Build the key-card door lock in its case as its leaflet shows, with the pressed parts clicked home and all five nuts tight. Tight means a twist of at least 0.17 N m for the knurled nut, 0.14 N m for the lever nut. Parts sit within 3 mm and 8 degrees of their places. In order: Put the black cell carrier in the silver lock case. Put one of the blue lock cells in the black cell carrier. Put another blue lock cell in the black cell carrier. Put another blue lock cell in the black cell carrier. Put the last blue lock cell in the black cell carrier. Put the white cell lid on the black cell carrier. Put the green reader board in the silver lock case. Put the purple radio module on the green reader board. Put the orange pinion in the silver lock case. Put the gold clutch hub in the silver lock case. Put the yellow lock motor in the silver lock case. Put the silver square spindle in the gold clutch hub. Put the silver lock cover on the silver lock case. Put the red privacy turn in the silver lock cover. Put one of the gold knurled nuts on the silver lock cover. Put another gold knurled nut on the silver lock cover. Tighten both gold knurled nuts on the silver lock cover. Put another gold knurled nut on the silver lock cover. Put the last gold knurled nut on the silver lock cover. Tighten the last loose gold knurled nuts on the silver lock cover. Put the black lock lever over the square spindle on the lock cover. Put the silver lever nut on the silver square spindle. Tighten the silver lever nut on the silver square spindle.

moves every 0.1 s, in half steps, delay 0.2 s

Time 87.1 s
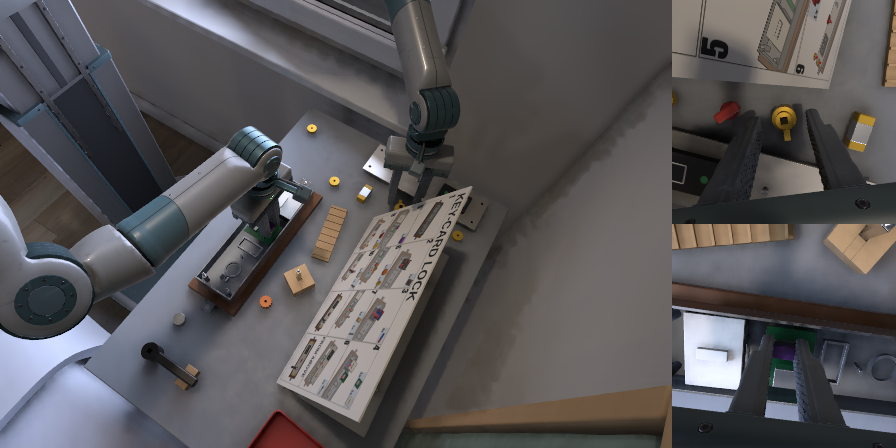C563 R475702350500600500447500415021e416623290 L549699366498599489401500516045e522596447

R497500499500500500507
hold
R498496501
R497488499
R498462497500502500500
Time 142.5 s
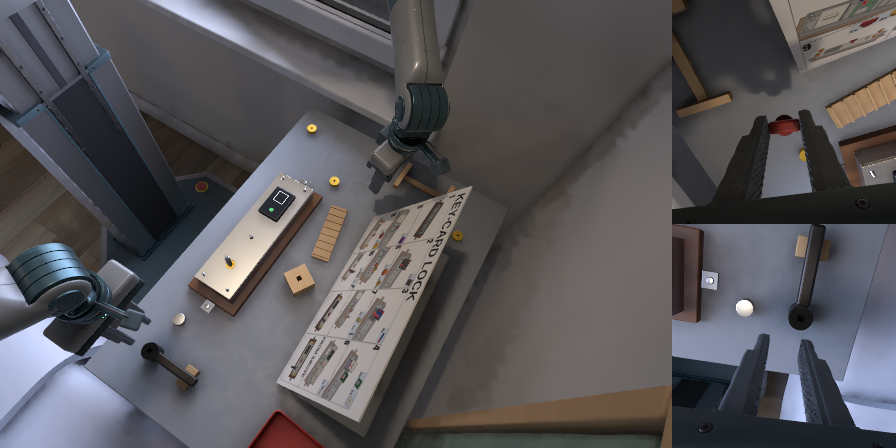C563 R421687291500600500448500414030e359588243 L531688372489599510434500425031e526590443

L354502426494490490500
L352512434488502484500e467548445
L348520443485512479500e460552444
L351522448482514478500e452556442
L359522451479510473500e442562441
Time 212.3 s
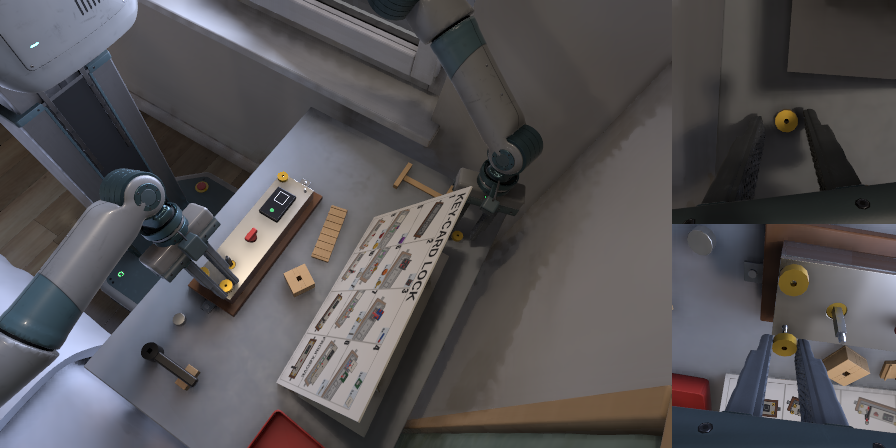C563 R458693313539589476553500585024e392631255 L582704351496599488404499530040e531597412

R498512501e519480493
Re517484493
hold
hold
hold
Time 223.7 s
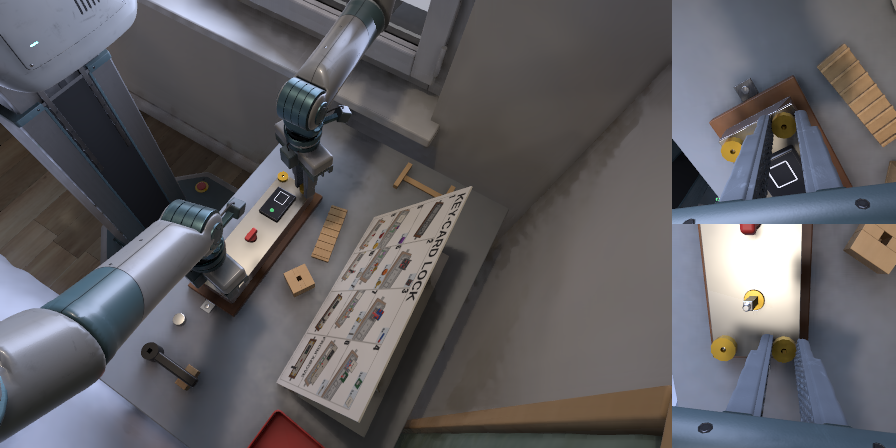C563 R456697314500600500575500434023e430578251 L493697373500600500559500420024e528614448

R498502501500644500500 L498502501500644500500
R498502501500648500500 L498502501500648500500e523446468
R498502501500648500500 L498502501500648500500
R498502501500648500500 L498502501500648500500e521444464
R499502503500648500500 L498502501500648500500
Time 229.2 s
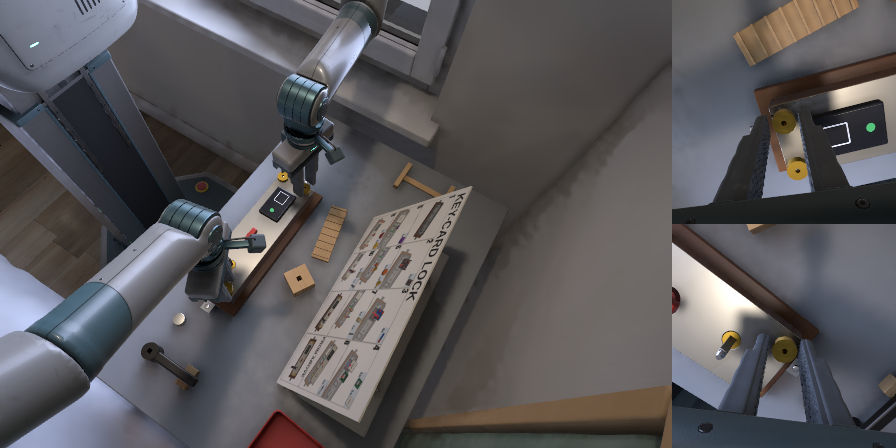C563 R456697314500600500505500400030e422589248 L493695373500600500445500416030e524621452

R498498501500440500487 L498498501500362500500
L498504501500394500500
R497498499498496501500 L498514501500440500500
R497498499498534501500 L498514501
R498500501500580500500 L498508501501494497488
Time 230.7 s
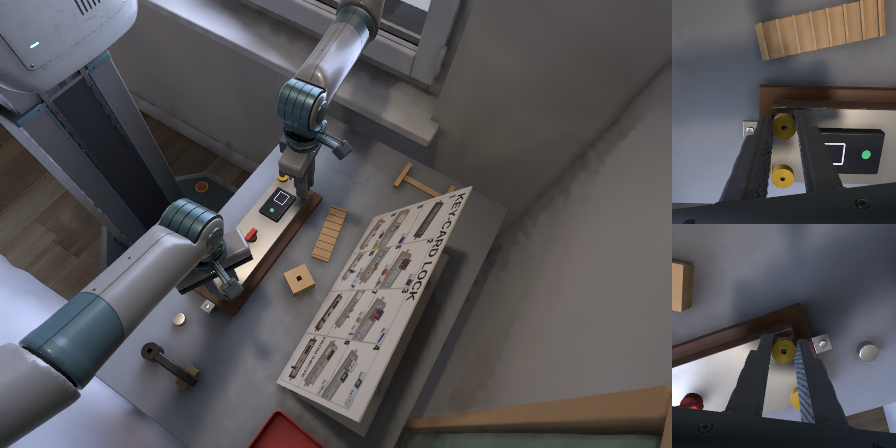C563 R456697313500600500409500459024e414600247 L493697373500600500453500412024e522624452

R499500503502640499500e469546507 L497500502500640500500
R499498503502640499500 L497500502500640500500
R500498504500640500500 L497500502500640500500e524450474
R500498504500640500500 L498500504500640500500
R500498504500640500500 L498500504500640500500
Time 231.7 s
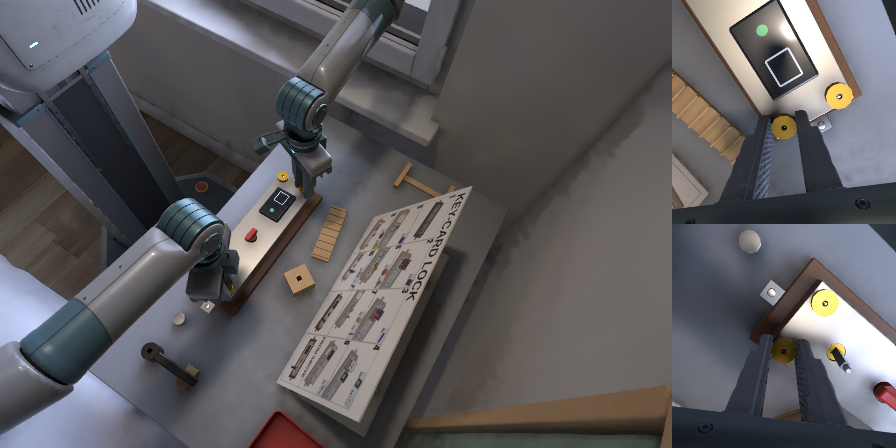C563 R456697314499600500513500599024e400622251 L493697373500600500451500587024e533603443

R501498502499640498500e475550529 L499500503500640500500
R501498502500640500500 L500500500500640500500
R500498500498640501500 L500500500499640498500e509444453
R500498500498638501500 L500500500499640498500
R500498500500606500500 L500500500499640498500
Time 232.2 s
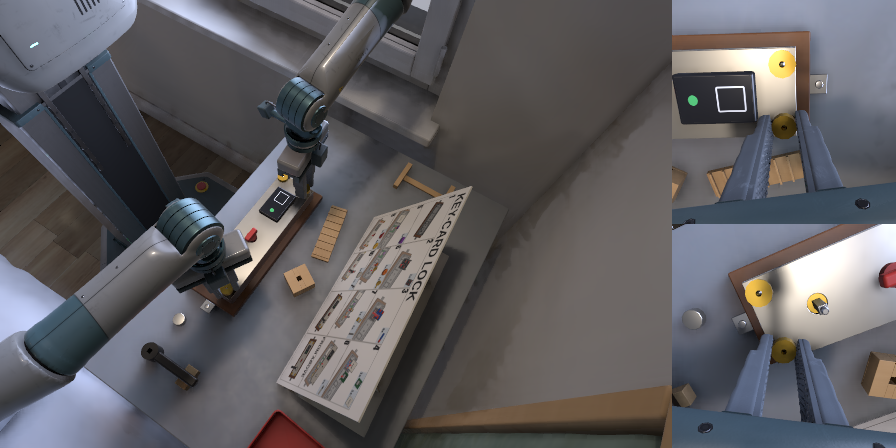C563 R456697314500600500593500537024e393633257 L493697373499600500552500585024e536591435

R500498500500560500500 L500500500500640500500
R500498500500524500500 L500500500500640500500
L499500498500638500500
L497500499500606500500
L497500499500560500500
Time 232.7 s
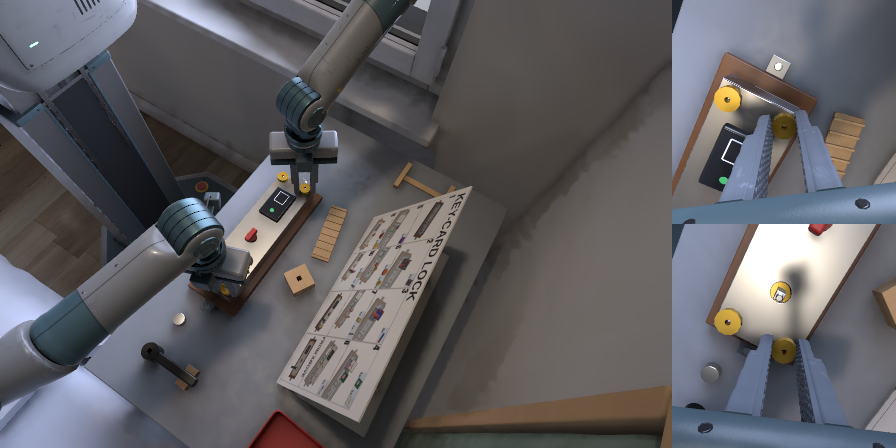C563 R456697314500600500598500479024e389641263 L493697373500600500600500496024e537579424

hold
hold
hold
R500498500500452500515 L497490499500500500514
R500498500500404500506 L497484499500492500506e503500512
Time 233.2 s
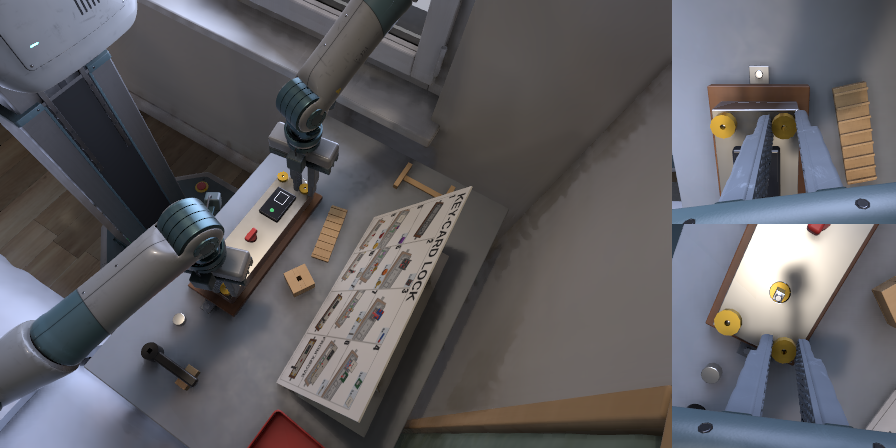C563 R456697314500600500598500479024e389641263 L493697373500600500592500460024e536573418

R498498501500370500500 L497482499500452500500e506536550
R497498502500362500500 L498490501500408500500e506580585
R497498502500360500500 L498496504500376500500e500590583
R497498502500360500500 L500498504499364498500
R498498501500360500500 L501498502499360498500
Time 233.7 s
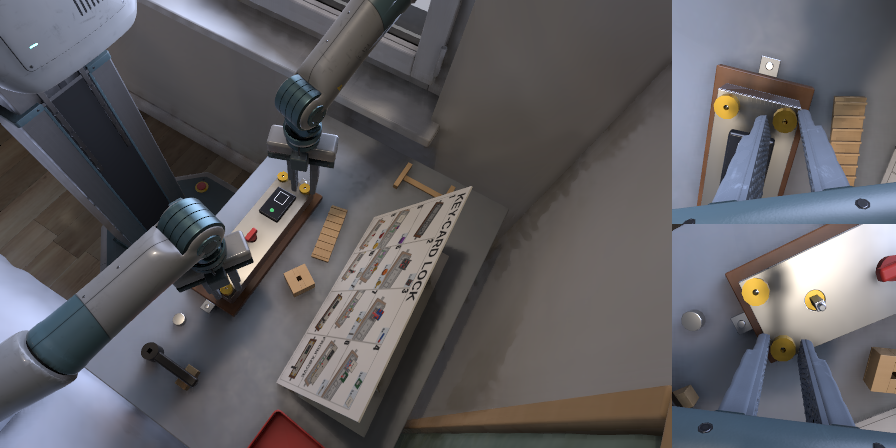C563 R456697314500600500585500552030e393634258 L493695372499600501600501493030e537578425

R498500501502360499500e530446473 L500500500499360498500
R498500501503360501500 L500500500500360500500
R498498501501360502500 L498498501500360500500
R498498501500360500500 L498498501502360499500
R498498501500360500500 L498498501501360497500
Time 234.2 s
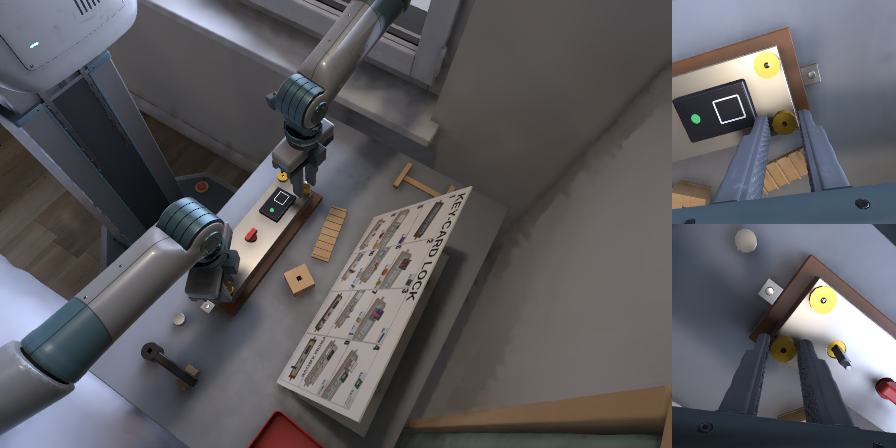C563 R456697314500600500495500600030e400622251 L493695373499600500555500583030e536593437

R497498499500360500500e530448484 L498500501501360497500
R498498501501362502500 L498500501499360498500
R498498501501362502500 L498500501500360500500e482544525
R498498501501360502500 L498498501500360500500
R498498501502360499500 L500498500500360500500
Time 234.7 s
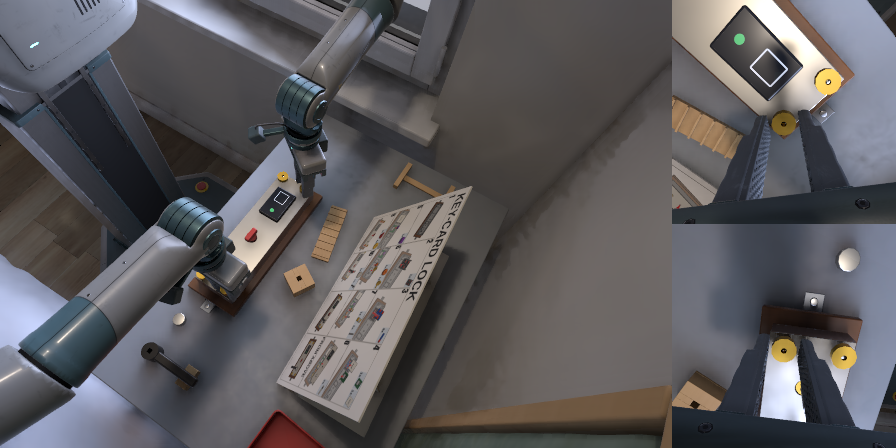C563 R456697314500600500411500545030e406612248 L493695373500600500454500589030e532604444

R498498501502360499500e536444495 L498500501499360498500
R498498501500360500500 L498500501501360497500
R500496500500360500500 L498500501502360499500e477546516
R498498501500360500500 L498498501500360500500
R497498499500362500500 L498498501500362500500e478538513
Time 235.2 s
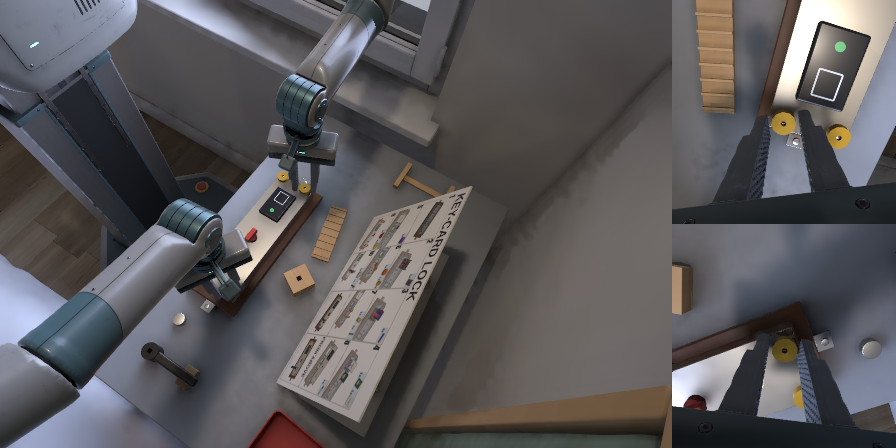C563 R456697314500600500418500443030e414600247 L493695373500600500400500503030e527615449

R497498499498366501500 L498498501500368500500e481532511
R498498501498372501500 L498498501499372498500
R498498501498372501500 L498500501499372498500
R498498501501370502500 L498500501500368500500e470542508
R498498501500398500500 L498500501500364500500
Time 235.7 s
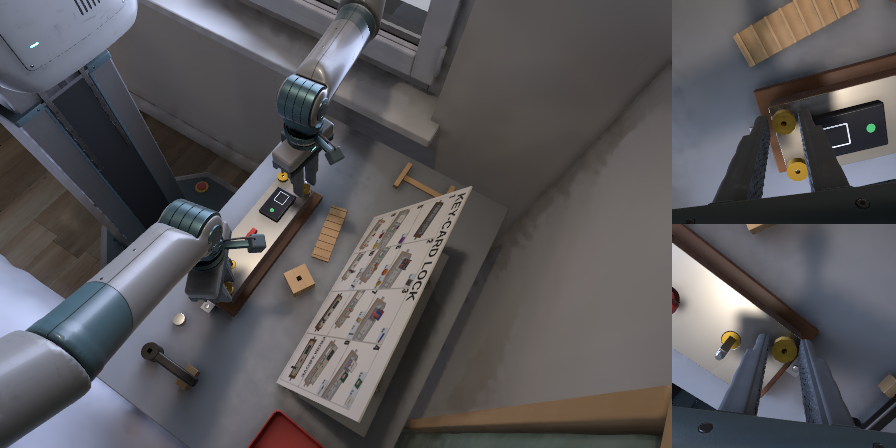C563 R456697314500600500505500400030e422589248 L493695373500600500445500416030e522623452

R500498500500440500488 L498498501500362500500
L498506501500394500500
R498498501500496500500 L498512501500440500500
R498498501500534500500 L498514501
R498498501500580500492e479528492 L498508501501494497487
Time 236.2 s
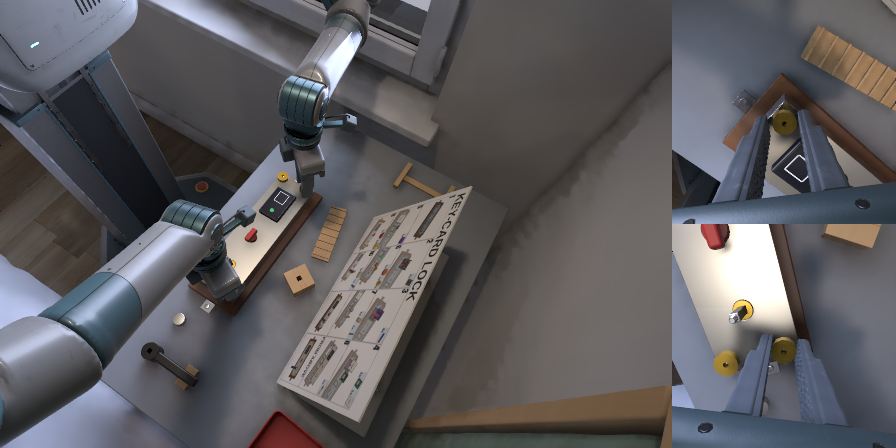C563 R456697314500600500558500418024e427582250 L493696373499600500535500406030e515633455

R498498501500618500500
R498498501500634500500 L498500501500502500500
R498498501500638500500 L498500501500534500500
R497498502500640500500 L498500501500580500493e528466493
R497498502500640500500 L498500501500618500500
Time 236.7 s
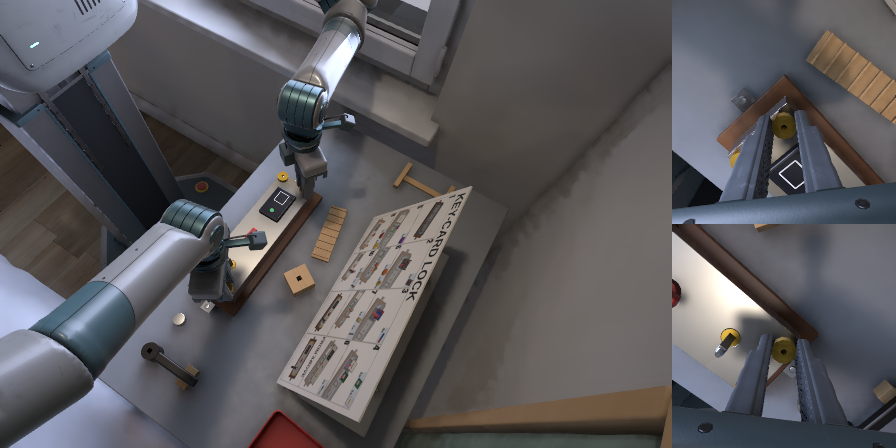C563 R456697314500600500492500400024e422589248 L493697373500600500539500408023e513635455

R498498504500640500500e463552496 L498500501500634500500
R498498504500640500500 L498500501500638500500
R498498504500640500500e468548500 L498500501500640500500
R498498504500640500500 L498500501500640500500
R499498503500640500500 L498500501500640500500e533448481
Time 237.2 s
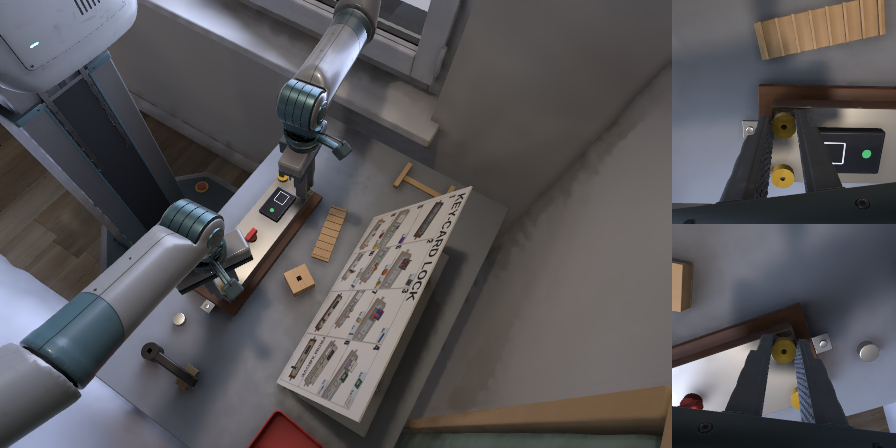C563 R456697313500600500409499459024e414601247 L493697373500600500452500412023e520627453

R499498503500640500500 L498500501500640500500
R499498503500640500500 L498500501500640500500
R499498503499640498500e469548511 L498500501500640500500
R499498503499640498500 L498500501500640500500
R499498503499640498500 L498500501500640500500e525448471
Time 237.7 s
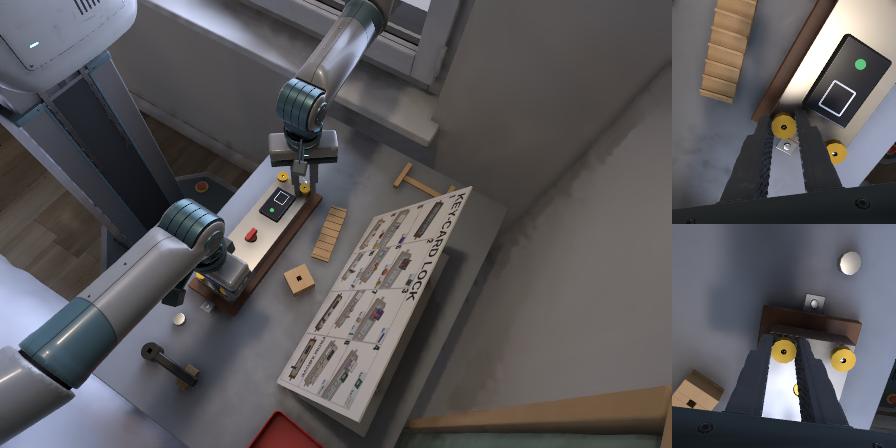C563 R456697313499600500420499560024e406612248 L493697373500600500400500499023e527616449

R501498502499640498500 L498500501500640500500
R501498502499640498500e473546518 L498500501500640500500
R501498502499640498500 L498500501500640500500
R501498502499640498500 L498500501500640500500
R501498502499640498500 L498500501500640500500
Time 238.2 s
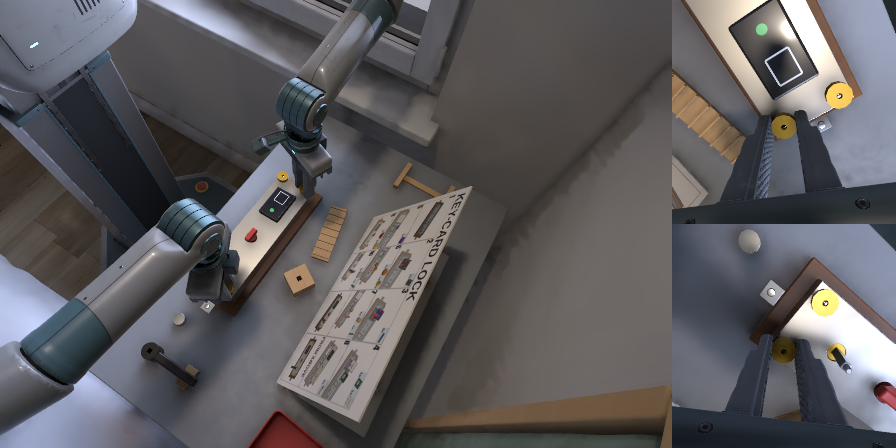C563 R456697314499600500513500599024e399622251 L493697373500600500451500587023e532605444

R501498502499640498500 L498500501500640500500
R501498502498640501500e477548532 L498500501500640500500e515444459
R500498500498640501500 L498500501500640500500
R500498500500638500500 L498498501500640500500
R500498500500606500500 L498498501500640500500
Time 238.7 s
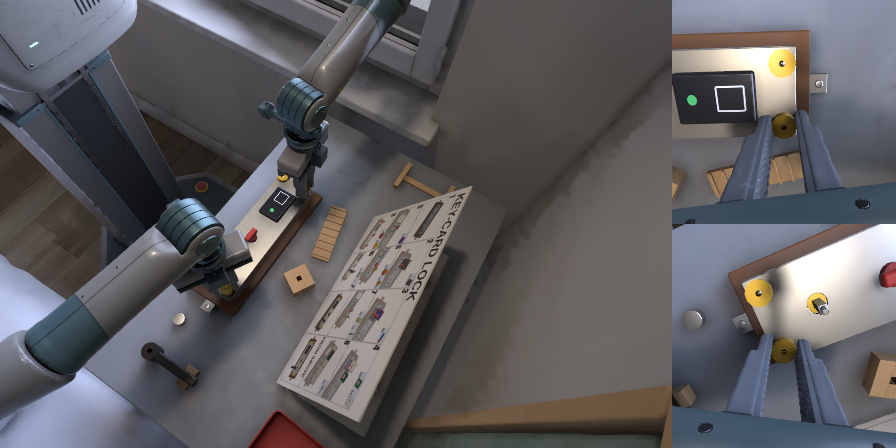C563 R456697314500600500593500536024e393634257 L493697373500600500552500585023e535594437

R500498500498560501500 L498498501500640500500
L498498501500640500500
L498498501500638500500
L498498501500606500500
R498498501500500500500 L498498501500560500500
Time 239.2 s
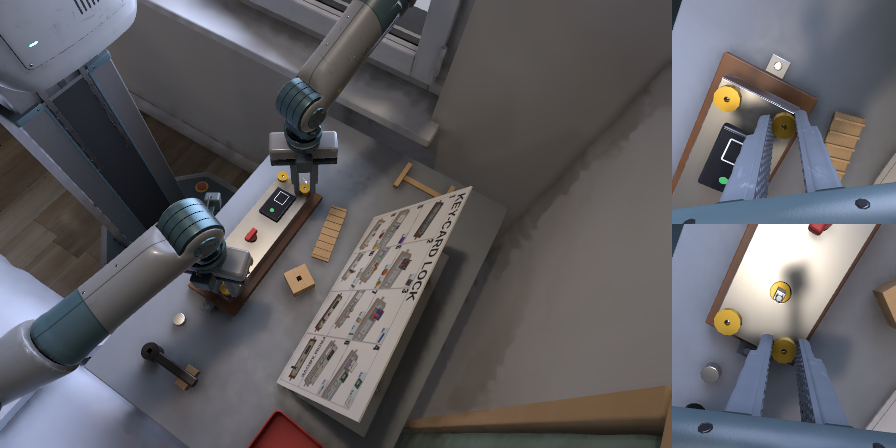C563 R456697314500600500598500479024e389641263 L493697373500600500600500496023e537582427

hold
L498498501500506500500
hold
hold
R498498501500452500514 L498490501500500500515
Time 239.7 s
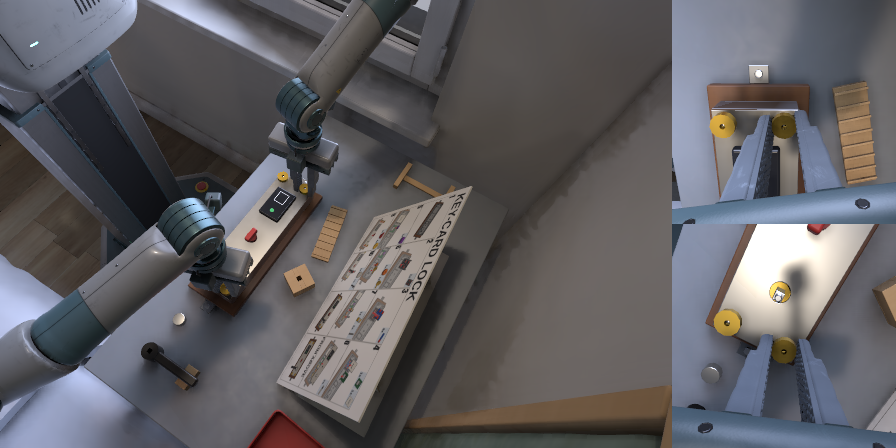C563 R456697314500600500598500479024e389641263 L493697373500600500592500460023e537576421

R500498500500404500506 L498482501500492500507
R498498501500370500500e529446459 L498482501500452500500e503516528
R498498501500362500500 L498490501500408500500e501558557
R498498501500360500500 L498498501500376500500
R498498501500360500500 L499500503500364500500
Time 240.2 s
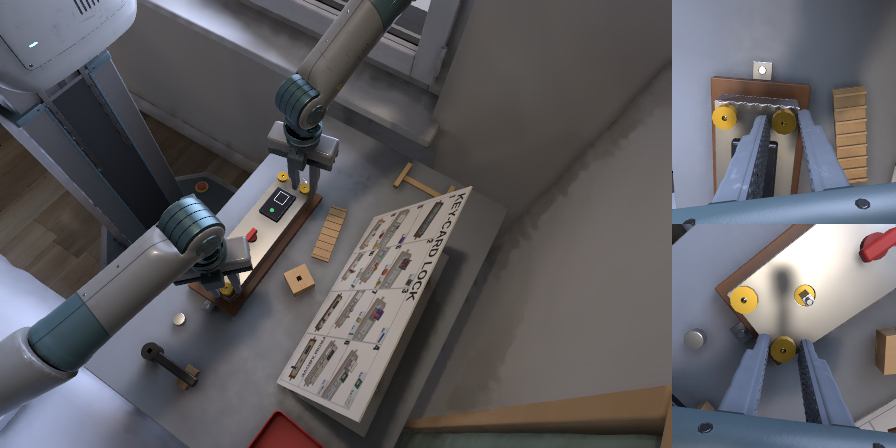C563 R456697314500600500594500533030e392636259 L493695372500600500597500475030e537576423

R498498501503360501500 L501500502499360498500
R498498501503362501500 L499498503499360498500
R498498501502362499500e530446476 L498498501500360500500
R498498501500360500500 L498498501500360500500
R498498501500360500500 L500500500502360499500
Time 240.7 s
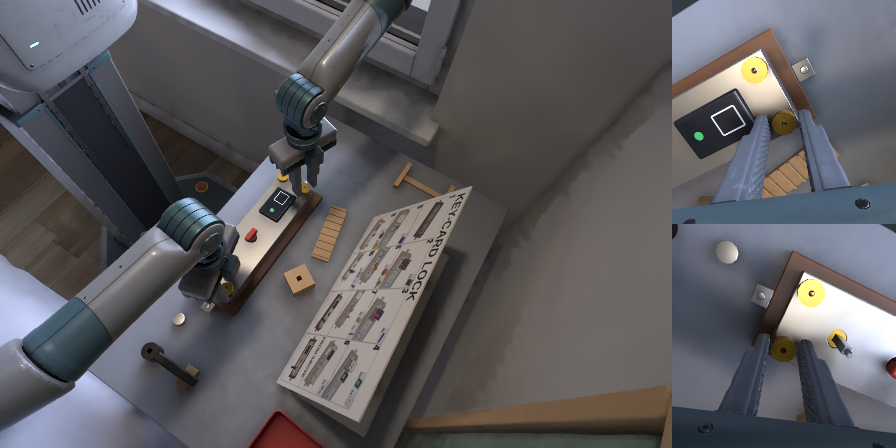C563 R456697314500600500517500599030e398625253 L493695373500600500571500570030e536590435

R498498501501360502500 L499500503502360499500
R498498501501360502500 L498500501499360498500
R498498501500360500500e532448488 L498498501499360498500e485544525
R498498501502360499500 L498498501500360500500
R498498501502360499500 L498498501500362500500
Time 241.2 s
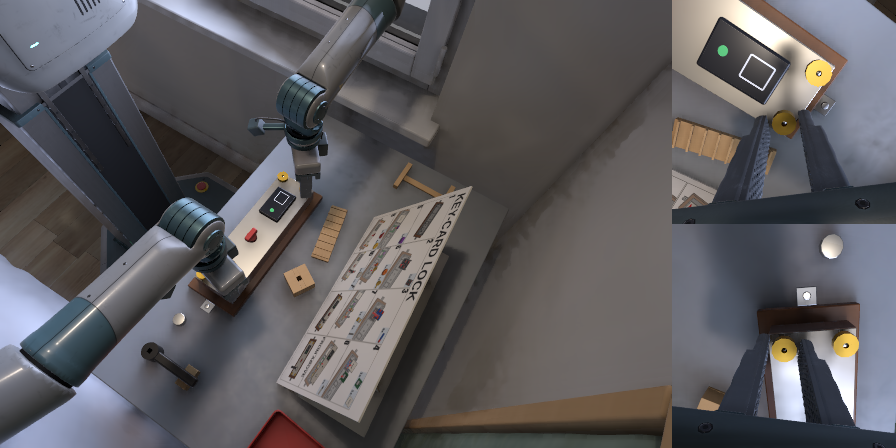C563 R456697314500600500422500563030e405614249 L493695373500600500473500596030e533602443

R498498501501360502500 L498500501500360500500
R498498501500360500500e537448497 L498500501502360499500
R498498501500360500500 L498500501502360499500
R498498501500360500500 L498500501502360499500
R498498501500360500500 L498498501499360498500e475544517
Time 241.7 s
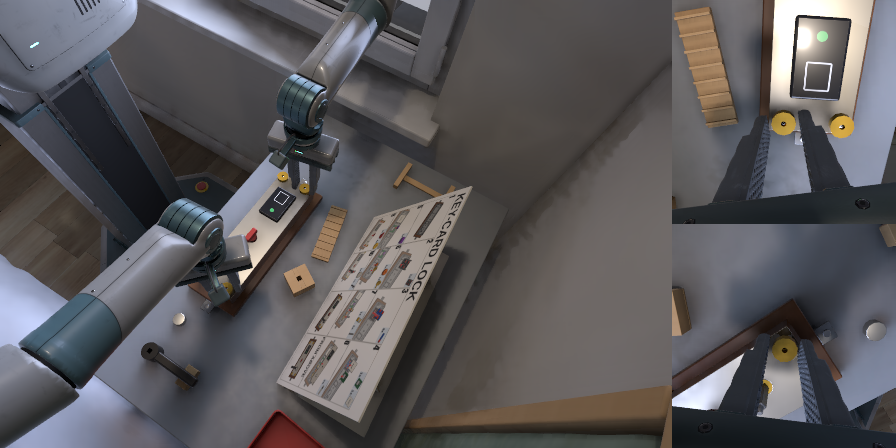C563 R456697314500600500408500462030e412603247 L493695373499600500403499524030e529612448

R499498498500362500500 L498498501499362498500
R499498498498368501500e542444508 L499498503500366500500e481530511
R498498501498372501500 L498500501500372500500
R498498501498372501500 L498500501500372500500
R498498501501370502500 L498500501500368500500e471542510
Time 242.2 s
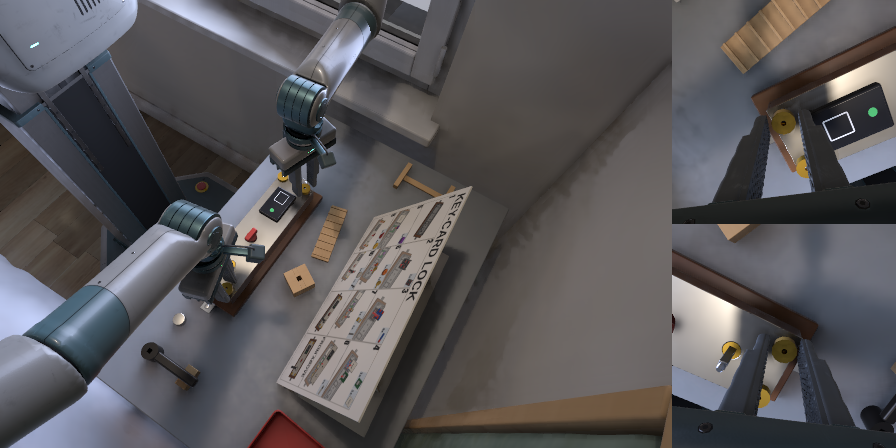C563 R456697314500600500486500401030e420592247 L493695373500600500431500428030e523622452

R497498499500398500500 L498498501500364500500
R498498501500440500487 L498498501501362497500
L498506501501394497500
R500498500500496500500 L497514499500440500500
R498498501500534500500 L498514501
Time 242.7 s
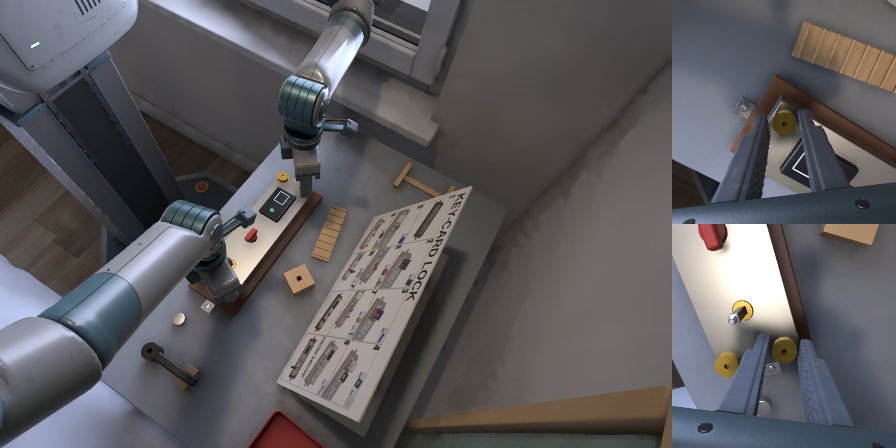C563 R456698314500600500555500417030e427583250 L493695373500600500514500401030e517631454

R498498501500580500500e475530489 L498508501500494500487
R498500501500618500500
R497500502500634500500 L497498499499502498500
R497500502500640500500e459556489 L498498501499534498500
R497500502500640500493 L498500501500580500500e528466493
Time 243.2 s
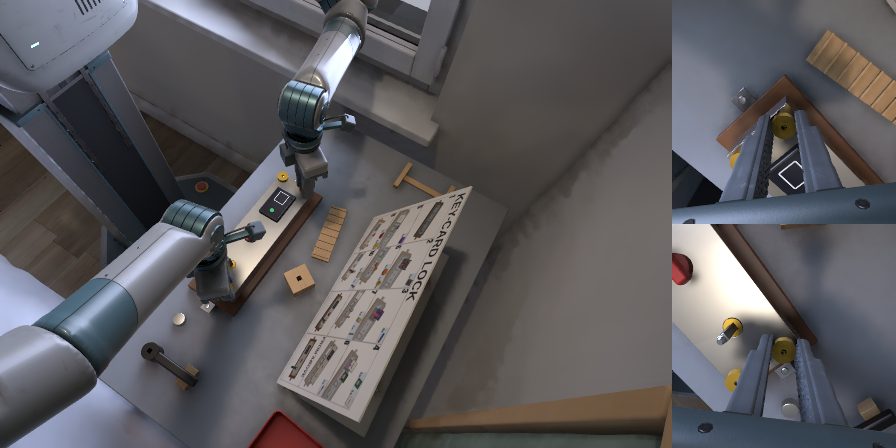C563 R457697314500600500513500401023e424586249 L493697373500600500540500408023e514635455

R497500502500640500504 L498500501500618500493
R498500504500640500500 L498500501500634500504
R498500504500640500500e464552498 L498500501500640500500
R498500504500642500500 L498500501500640500500
R498500504500642500500 L498500501500640500500e534448480
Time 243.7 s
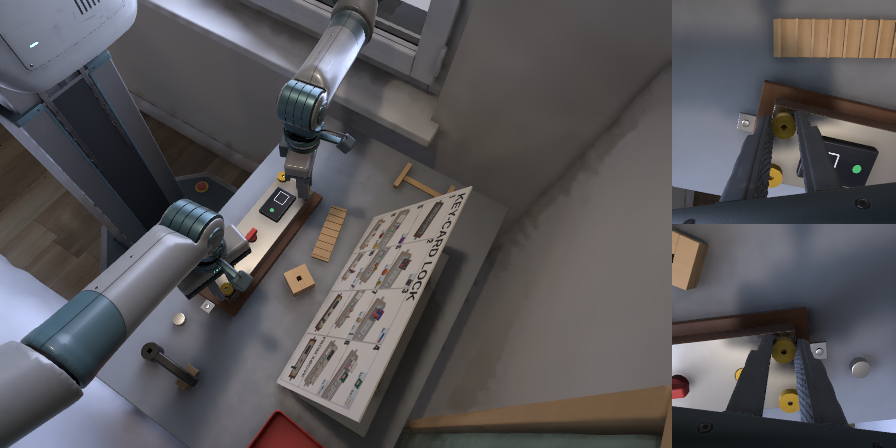C563 R456697313500600500420499440023e415598247 L493698373500600500472500404023e519629453

R498500504502640499500 L498500501500640500500
R499500503502640499500 L498500501500640500500
R500500504502640499500e468548509 L498500501500640500500
R500498504500640500500 L498500501500640500500
R500498504499640498500 L498500501500640500500e526448473
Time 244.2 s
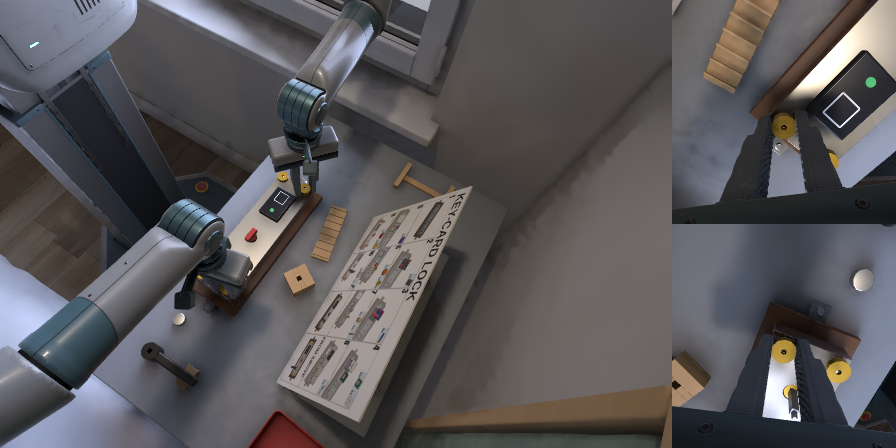C563 R456697313499600500409499541023e408610248 L493698373500600500402500478023e526618450

R500498504499640498500 L498500501500640500500
R502498503499640498500 L498500501500640500500
R501498502499640498500e472548519 L498500501500640500500
R501498502499642498500 L498498501500640500500
R501498502499642498500 L498498501500640500500
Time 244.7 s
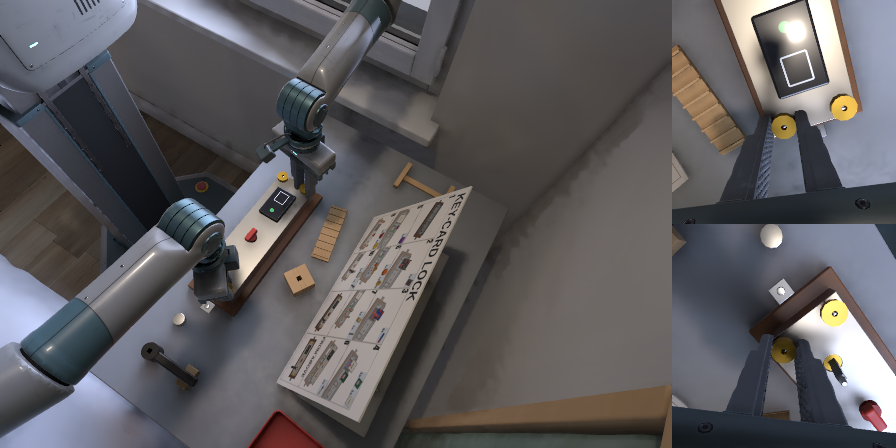C563 R456697314499600500492500600023e401620251 L493698373500600500434500575023e531607445

R501498502499640498500 L498498501500640500500e517446462
R501498502499640498500 L498498501500640500500
R501498502499640498500e476548530 L498498501500640500500
R500498500499640498500 L498498501500640500500
R500498500500638500500 L498498501500640500500
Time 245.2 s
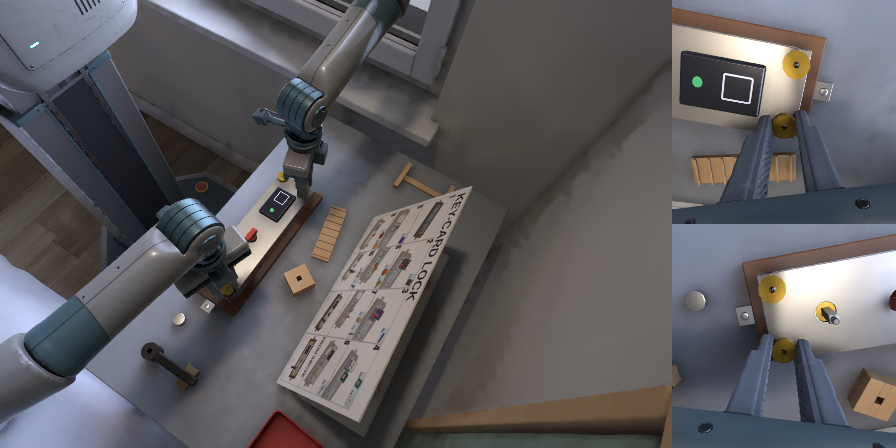C563 R456697314500600500583500555023e394632256 L493698373500600500533500594023e535596438

R500498500500606500500 L498498501500640500500
R500498500500560500500 L498498501500640500500
L498498501500640500500e501440443
L498498501500638500500
L498498501500606500500
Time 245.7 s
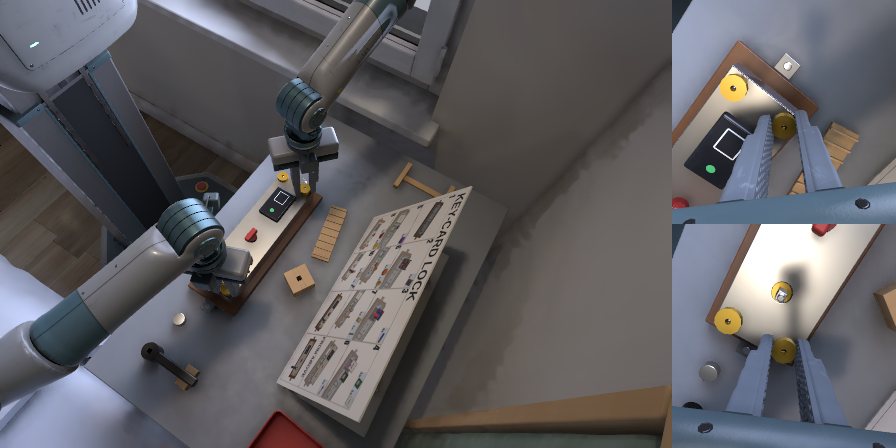C563 R456698314500600500598500481023e389641263 L493698373500600500599500517023e537584429

L498498501500560500500
hold
L498498501500506500500
hold
hold
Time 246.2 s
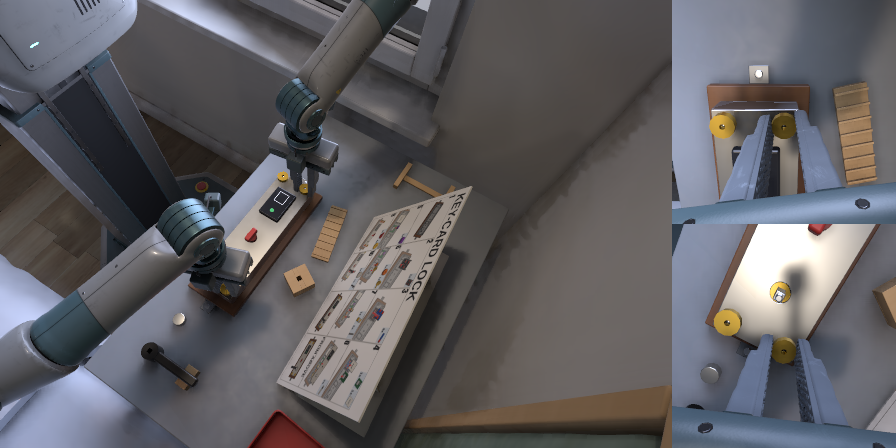C563 R456698314500600501598500479023e389641263 L493698373500600500592500460023e537575420

R500498500500452500514 L498490501500500500515
R500498500500406500507 L498482501500492500507
R498500501500372500500 L497482499500452500500e503526537
R497500502500362500500 L500490500500408500500e502558559
R497498502500360500500 L499498503500376500500e499574566
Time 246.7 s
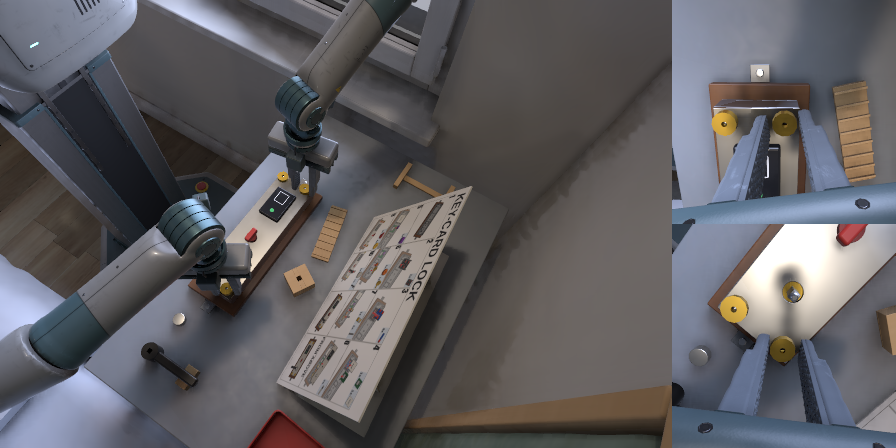C563 R457697314500600500599500513030e391639261 L493696373500600500593500463030e537575421

R497498502500360500500 L500500504500364500500
R498498501500360500500e531444470 L499500503499360498500
R498498501502360499500 L498498501499360498500
R498498501502360499500 L498498501499360498500
R498498501500360500500 L498498501500360500500
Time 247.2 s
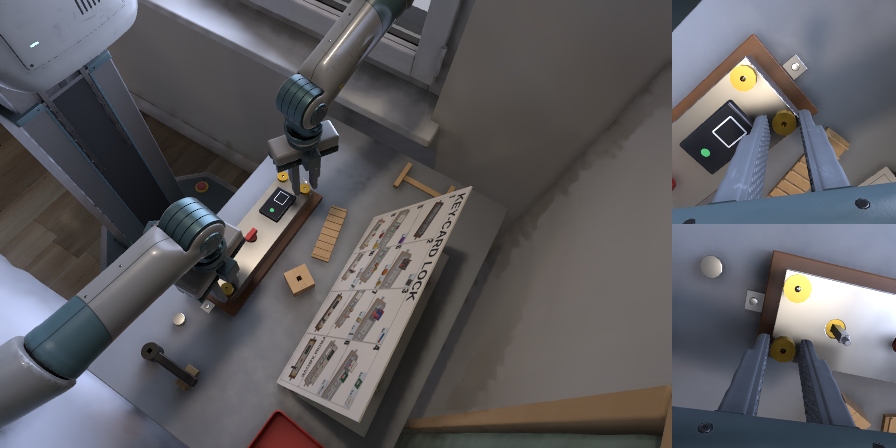C563 R456698314500600500537501593030e397627254 L493695373500600500585500553030e537587433

R498498501500360500500 L498500501500360500500
R498498501501360502500e534446482 L501500502500360500500e486546527
R498498501501362502500 L498500501502360499500
R500498500500362500500 L498498501502360499500
R498498501500360500500 L498500501500360500500
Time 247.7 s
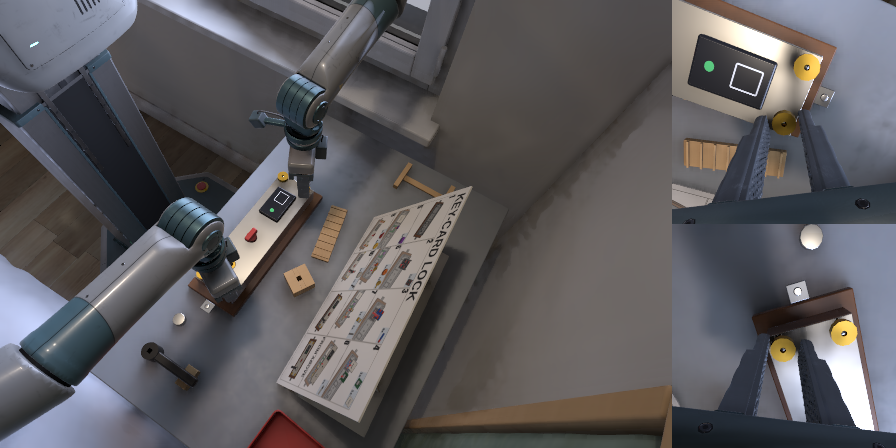C563 R456698314500600500437500577030e403616249 L493695373499600500495500600030e534599441

R498496501500360500500e534448491 L498498501499360498500
R498496501501360502500 L498500501499360498500
R498498501501360502500 L498498501500360500500
R497498499501360502500e536446498 L498500501500360500500e478544518
R497498499500360500500 L498498501502360499500
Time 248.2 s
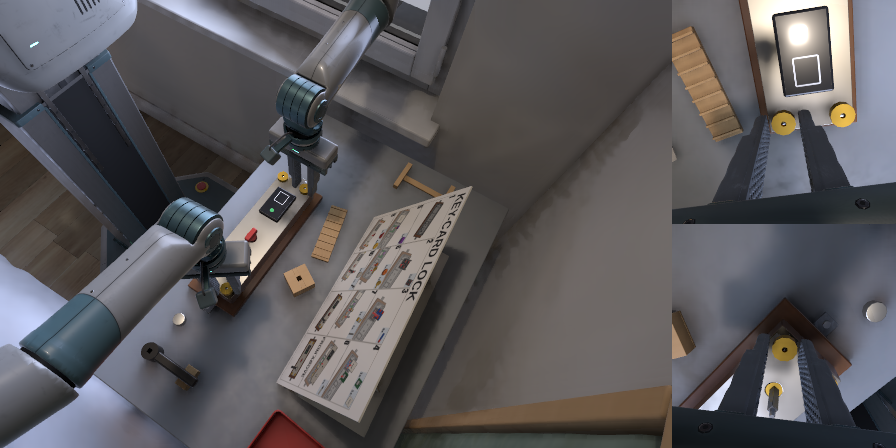C563 R456697314500600500402500483030e411605247 L493695373500600500410500544030e530610447

R500498500500360500500 L498500501502362499500
R498498501500362500500e540446504 L498500501500362500500
R498498501500366500500 L498500501500366500500e479536512
R498498501500372500500 L498498501499372498500
R497498499500372500500 L498498501499372498500e479532508
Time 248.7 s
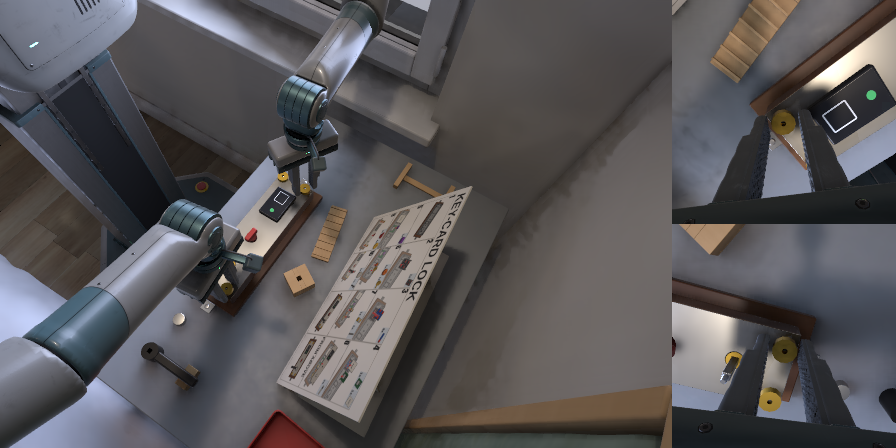C563 R456698314500600500467500406030e418594247 L493696373499600500418500443030e524620451

R499498498500370500500 L498498501500368500500
R499498498500398500500 L498498501500364500500
R498498501498442501487 L498500501500362500500
R498498501498478501500 L498506501500394500500
R498498501 L498514501500440500500
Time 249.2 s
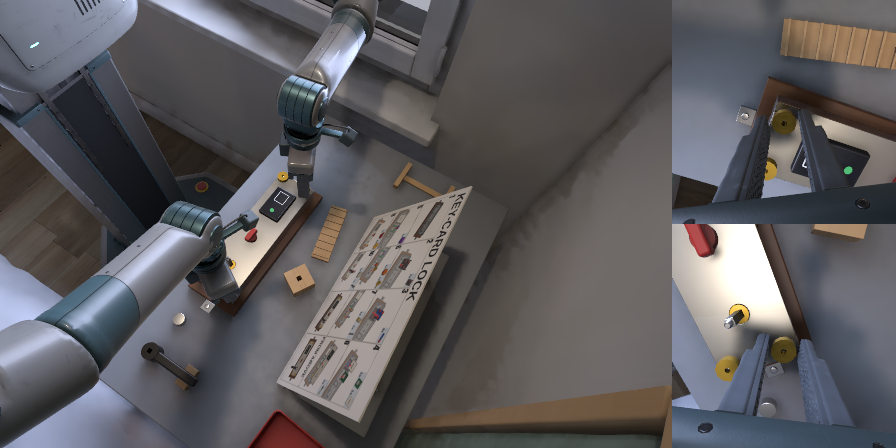C563 R456698314500600500553500415028e426583249 L493695373500600500504500400030e519629454

R498498501500532500500 L498514501
R498498501500580500492e476532491 L497508499499494498487
R498498501500620500500
R498498501500636500500 L498500501502502499500
R498498501500642500500e459554489 L498500501500536500500e515482494
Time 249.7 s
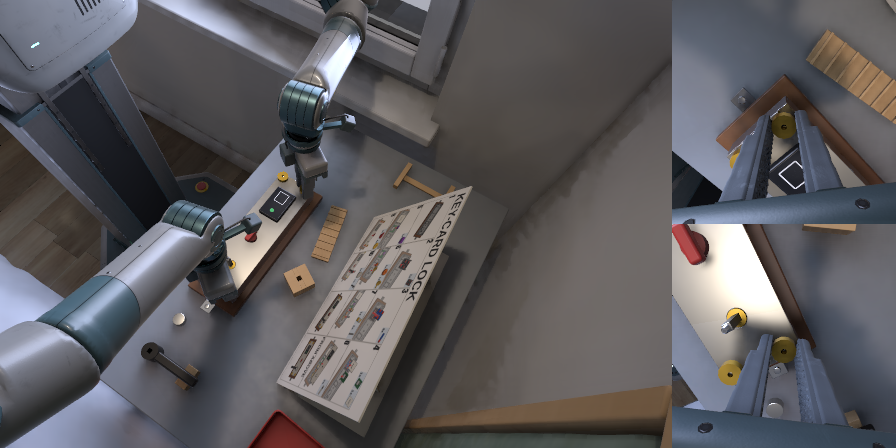C563 R456698314500600500541500409024e426584249 L493698373499600500540500408024e514635455

R498498501500642500500 L498500501500582500492
R499498503500642500500 L498500501500618500500
R499498503500642500500 L498500501500636500500e539448484
R499498503500642500500 L498500501500640500500
R499498503500642500500e466548501 L498500501500642500500
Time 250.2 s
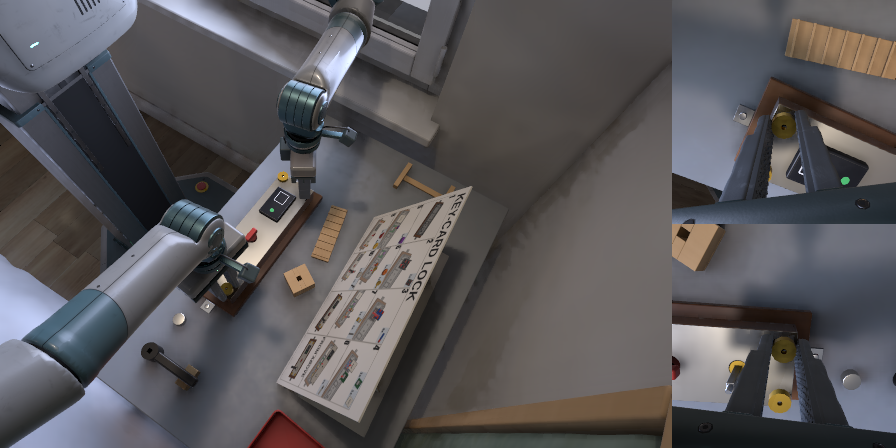C563 R456698314500600500433500426024e417596247 L493698373500600500492500400024e517630454

R499498503500642500500 L498500501500642500500
R499498503500642500500 L498500501500642500500
R499498503500642500500 L498500501500642500500e531450477
R499498503499642498500 L498500501500642500500
R499498503499642498500e471546510 L498500501500642500500
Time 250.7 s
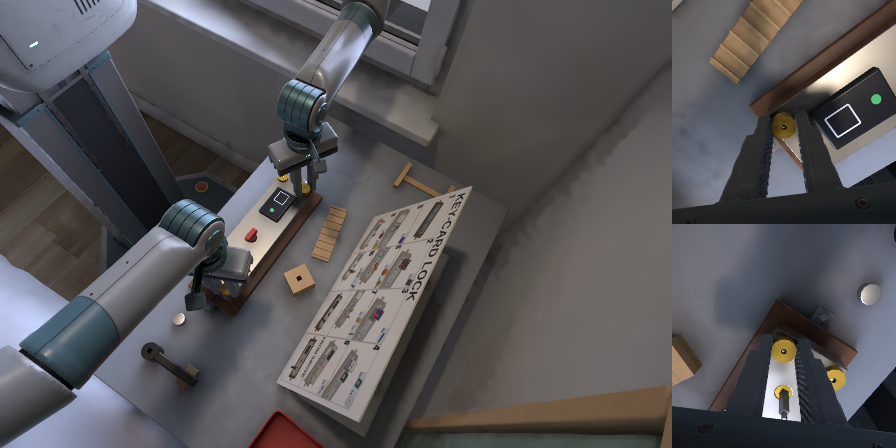C563 R456698314499600500403499525024e409608247 L493698373500600500408500460024e525619450

R499498503499642498500 L498500501500642500500
R499498503499642498500 L498500501500642500500
R499498503499642498500 L498500501500642500500e522448471
R501498502499642498500 L498500501500642500500
R501498502500644500500 L498500501500642500500
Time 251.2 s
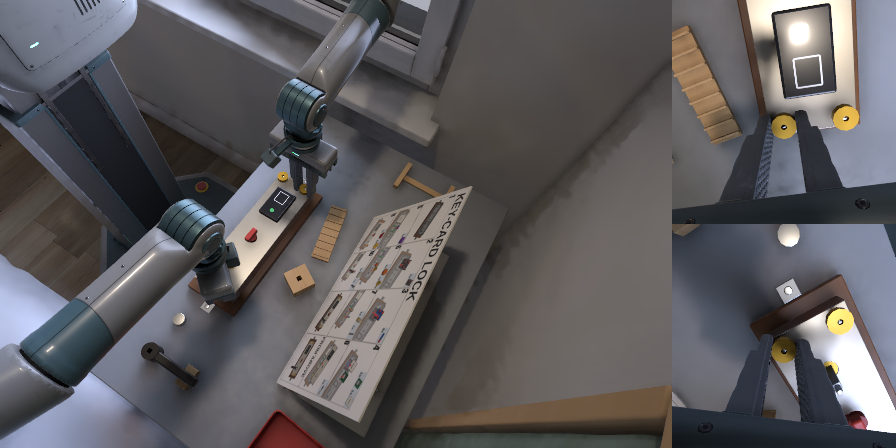C563 R456698314499600500475500597024e402619250 L493698373500600500422500562024e531609446

R498498501500644500500e473548525 L498500501500642500500
R497500502500642500500 L498500501500642500500
R498500504500610500500 L498500501500644500500
R499500503500564500490 L498498501500644500500
R499500503500526500490 L500498500500644500500e512440453
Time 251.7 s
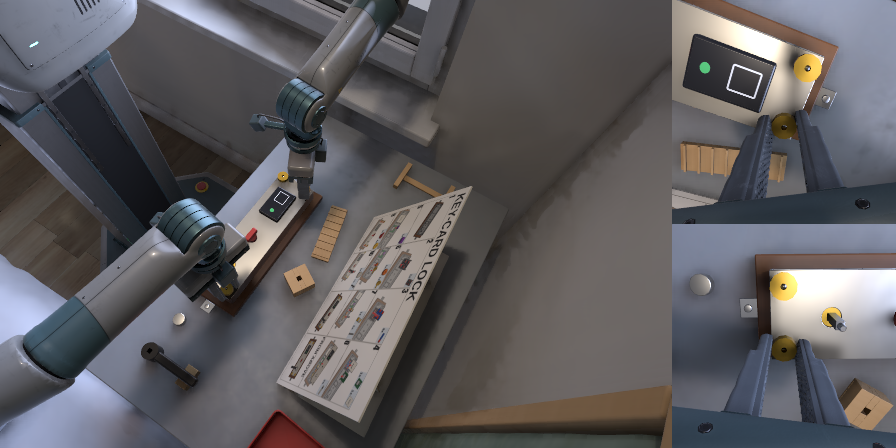C563 R456697314500600500572500569025e395629255 L493698373500600500517500599024e535597439

L500498500500642500500
L500498500500610500490
L498496501500564500490
R499500503500500500504
hold
